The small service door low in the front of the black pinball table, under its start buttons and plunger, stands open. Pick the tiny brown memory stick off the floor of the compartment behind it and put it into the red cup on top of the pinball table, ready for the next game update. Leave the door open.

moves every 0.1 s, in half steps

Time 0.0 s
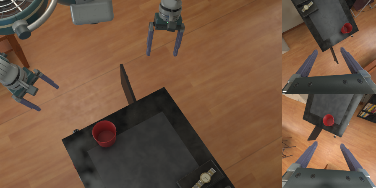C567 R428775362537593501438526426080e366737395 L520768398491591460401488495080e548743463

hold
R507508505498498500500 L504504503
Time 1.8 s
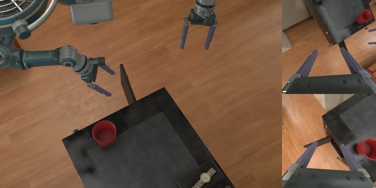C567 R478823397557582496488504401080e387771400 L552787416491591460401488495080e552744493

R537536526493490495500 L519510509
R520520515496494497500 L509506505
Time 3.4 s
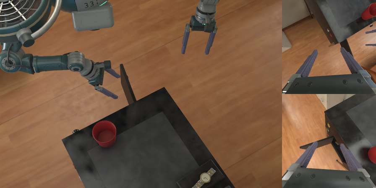C567 R481837399558581496491501400080e391784403 L554798417491591460401488495080e552753495

R500556500e499548504 L500556500e500548502
R500550500e500546502 L500550500e500546500
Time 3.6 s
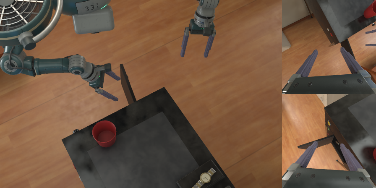C567 R481844399558581496491502400080e391789403 L554805417491591460401488495080e552758495

R500546500e500546500 L500546500e500546500
R500544500e500546500 L500544500e500546500
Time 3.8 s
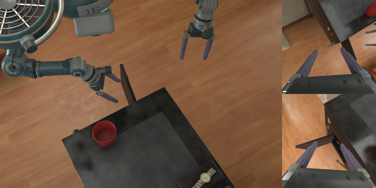C567 R481848399558581496491502400080e391794403 L554809417491591460401488495080e552762495

R500544500e500544500 L500544500e500546500
R500544500e500544500 L500546500e500544500
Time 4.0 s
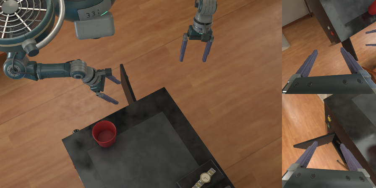C567 R481853399558581496491502400080e391798403 L554814417491591460401488495080e552767495

R500542500e500544500 L500544500e500544500
R500544500e500544500 L500544500e500544500
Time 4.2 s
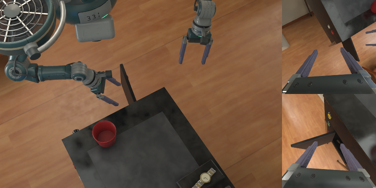C567 R481857399558581496491502400080e391803403 L554818417491591460401488495080e552771495

R500544500e500544500 L500542500e500542500
R500544500e500544500 L500542500e500542500
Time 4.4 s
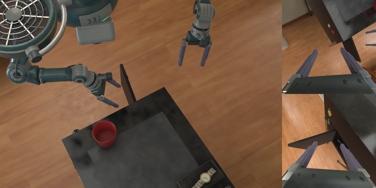C567 R481860399558581496491502400080e391807403 L554822417491591460401488495080e552776495

R500544500e500544500 L500544500e500544500
R500544500e500544500 L500544500e500546500
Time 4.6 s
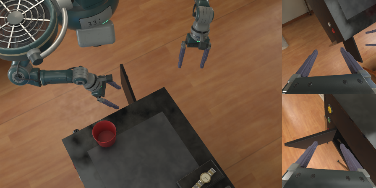C567 R481866399558581496491502400080e391812403 L554827417491591460401488495080e552780495

R500544500e500544500 L500544500e500544500
R500542500e500544500 L500542500e500542500
